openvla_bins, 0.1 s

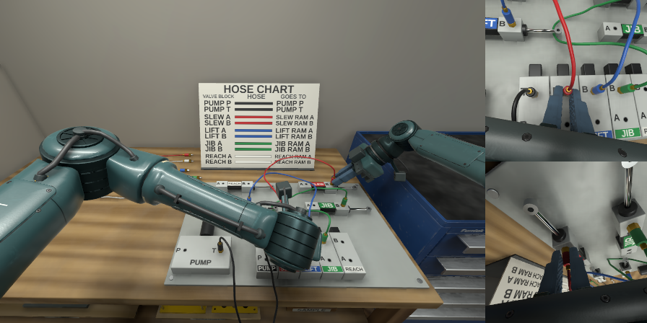R 288 56 641, -57 57 59, -26 55 -79, 11. L 94 174 468, 15 34 93, 97 15 -21, 11. Base. Head 0 34. Camera 1345, 0 -83 -56

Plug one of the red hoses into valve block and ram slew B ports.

128 128 128 127 128 128 52 128 129 129 128 128 128 52 128 128 128 128 128
